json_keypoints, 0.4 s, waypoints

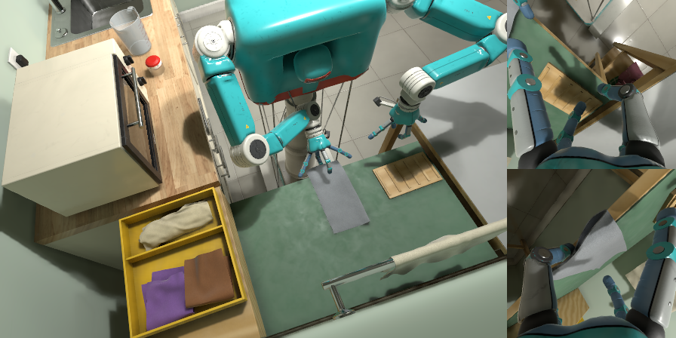R 315 -9 776, 78 7 -62, 62 5 78, 61, tips 0 -40 123, 96 0 108, 0 35 123, -96 0 109. L 297 241 870, 5 1 -100, -100 -2 -5, 28, tips 0 21 123, 96 0 109, 0 -21 123, -93 0 112. Base. Camera 775 -259 1773, -48 0 -88, 25 96 -14
{"right": {"points": [221.4, -17.5, 850.5, 289.8, -11.1, 744.0, 340.2, -7.2, 807.6], "thumb": [0.0, -39.7, 123.1], "index": [96.1, 0.0, 108.2], "middle": [0.0, 34.9, 123.1], "ring": [-96.1, 0.0, 108.7]}, "left": {"points": [291.8, 240.0, 990.2, 273.2, 240.3, 869.2, 321.4, 241.1, 871.4], "thumb": [0.0, 20.8, 123.1], "index": [96.3, 0.0, 108.5], "middle": [0.0, -20.7, 123.0], "ring": [-92.6, 0.0, 111.7]}, "base": [0.0, 0.0, 0.000]}

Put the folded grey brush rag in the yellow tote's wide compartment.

{"right": {"points": [219.6, -18.0, 854.7, 289.3, -11.4, 751.6, 332.4, -8.1, 802.8], "thumb": [0.0, -31.9, 123.1], "index": [96.2, 0.0, 108.2], "middle": [0.0, 27.1, 123.1], "ring": [-96.3, 0.0, 108.9]}, "left": {"points": [291.7, 239.8, 990.1, 273.4, 240.2, 869.2, 321.0, 240.9, 871.3], "thumb": [0.0, 20.3, 123.0], "index": [95.7, 0.0, 108.1], "middle": [0.0, -20.6, 123.1], "ring": [-96.0, 0.0, 108.0]}, "base": [0.1, 0.0, 0.000]}
